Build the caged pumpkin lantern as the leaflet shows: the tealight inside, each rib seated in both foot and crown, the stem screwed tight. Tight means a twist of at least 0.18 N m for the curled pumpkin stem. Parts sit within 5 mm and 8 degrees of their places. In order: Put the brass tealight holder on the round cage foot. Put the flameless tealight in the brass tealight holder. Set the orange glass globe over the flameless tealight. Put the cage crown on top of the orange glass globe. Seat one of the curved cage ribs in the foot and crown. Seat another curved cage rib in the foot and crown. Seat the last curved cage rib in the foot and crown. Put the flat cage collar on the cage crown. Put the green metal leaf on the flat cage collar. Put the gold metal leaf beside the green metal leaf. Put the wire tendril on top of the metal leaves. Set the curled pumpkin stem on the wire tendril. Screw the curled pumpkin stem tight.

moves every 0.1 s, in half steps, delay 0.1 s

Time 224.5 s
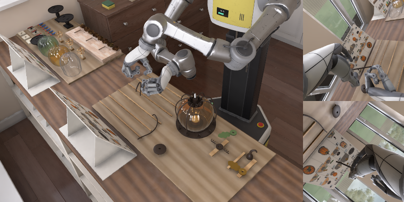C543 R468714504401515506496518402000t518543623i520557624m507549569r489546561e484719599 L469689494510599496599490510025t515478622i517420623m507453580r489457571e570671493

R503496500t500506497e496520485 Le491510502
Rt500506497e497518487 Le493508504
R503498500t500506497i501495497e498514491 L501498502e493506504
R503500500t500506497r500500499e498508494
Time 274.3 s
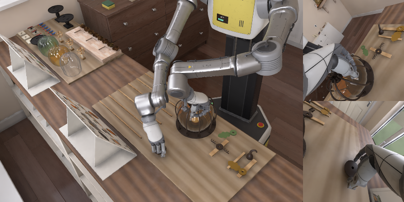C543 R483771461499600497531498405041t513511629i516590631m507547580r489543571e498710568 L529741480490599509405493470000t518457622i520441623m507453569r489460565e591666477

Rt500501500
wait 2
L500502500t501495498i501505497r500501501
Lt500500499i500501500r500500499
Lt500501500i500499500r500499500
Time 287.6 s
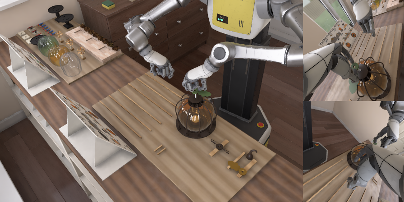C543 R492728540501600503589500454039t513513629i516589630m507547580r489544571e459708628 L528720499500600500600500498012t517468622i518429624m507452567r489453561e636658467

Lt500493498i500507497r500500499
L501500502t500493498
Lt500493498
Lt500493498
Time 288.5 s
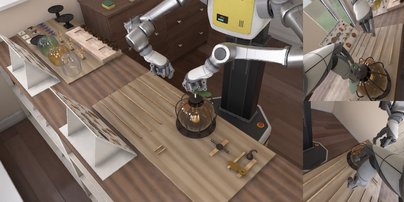C543 R492728540501600503589500454039t513513629i516589630m507547580r489544571e459708628 L528720499499600501600501498012t517468622i518429624m507452567r489453560e636659467

L505506503494502505500t500493498
L507510502492502506500t500493498
L505512503492502506500t500493498
L503514503495500504500t500493498
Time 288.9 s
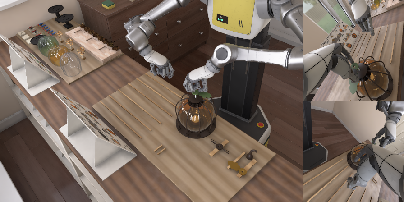C543 R492728540501600503589500454039t513513629i516589630m507547580r489544571e459708628 L528722499496600496600504496012t517468622i518429624m507452567r489453560e638662467

L503512503t500493498
R501500502 L501508502t500493498
Lt500493498
Lt500493498
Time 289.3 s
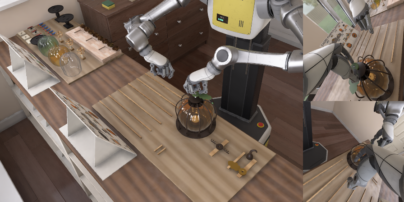C543 R492728540501600503589500454039t513513629i516589630m507547580r489544571e459708628 L528725499495600495600505497012t517468622i518429624m507452567r489453560e638665467

Lt500493498
Lt500493498
Lt500493498
Lt499493498
Lt499493498
Lt499493498
L503496503t499493498
Lt499493498
Lt499493498
Lt499493498
Lt499493498
L501502502t499493498
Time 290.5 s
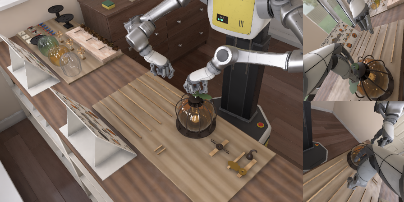C543 R492728540501600503589500454039t513513629i516589630m507547580r489544571e459708628 L528724499495600495600505497012t517468623i518429624m507452567r489453560e638665467

L501508502t499493498
L501516502t499493498
L500522503t499493498
L501520502t499493498
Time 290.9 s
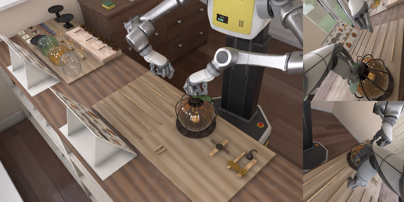C543 R492728540501600503589500454039t513513629i516589630m507547580r489544571e459708628 L528727499495600495600505496012t517468623i518429624m507452567r489453560e638667467

L500512500497498500500t499493498
L501504502t499493498
L501500502500500500500t499493498
Lt499493498
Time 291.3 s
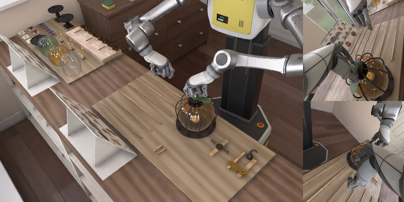C543 R492728540501600503589500454039t513513629i516589630m507547580r489544571e459708628 L528730499495600494600505497012t516469623i518429624m507452567r489453560e638669467

Lt499493498
Lt499493498
L501500502t500496499i501504499
Lt500500499i500501500
Lt500501500i500499500
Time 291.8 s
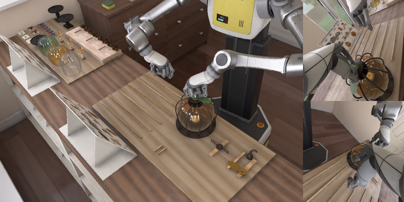C543 R492728540501600503589500454039t513513629i516589630m507547580r489544571e459708628 L528730499495600495600505497012t516469623i518429624m507452567r489453560e638669467

hold
L503498503t500502501i500498500
L503496503t500502500i500498500
L501488502t499506500i499495500m500501504r500501503
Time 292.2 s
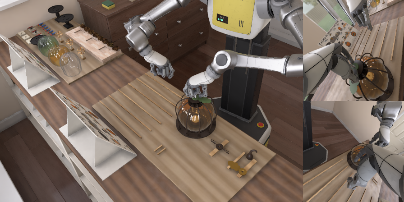C543 R492728540501600503589500454039t513513629i516589630m507547580r489544571e459708628 L528730499495600495600505497013t516470623i518428624m507452567r489453560e638670467

L501474502t499504500i499497500m500501506r500503506e496472498
Re500500497 L503460497500502500500t500503500m500500508r500503507e500462497
Re500500497 L504452489498506501500m500500507r500502507e507456499
L508458469498512501500m500500506r500501506e521456500
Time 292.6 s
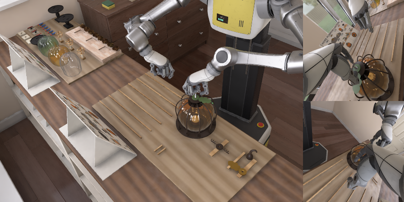C543 R492728540501600503589500454039t513513629i516589630m507547580r489544571e459708628 L528725499495600495600505496019t516474623i517424624m507453573r489456565e638665467

L515474440497520503500m500501504r500500504e532452504
L524494420495526504500
L534506411497526505500
L547514413498520504500
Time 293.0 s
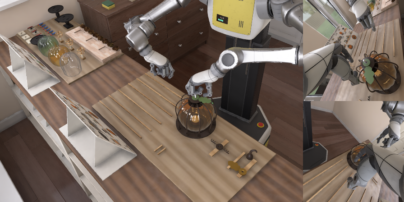C543 R492728540501600503589500454039t513513629i516589630m507547580r489544571e459709628 L531720487492599493598506482019t516474623i517424624m507453579r489457571e645655468

L558518417498514501500m500500501
L563520423500510500500
L566526426502508499500
L564532427502510496500
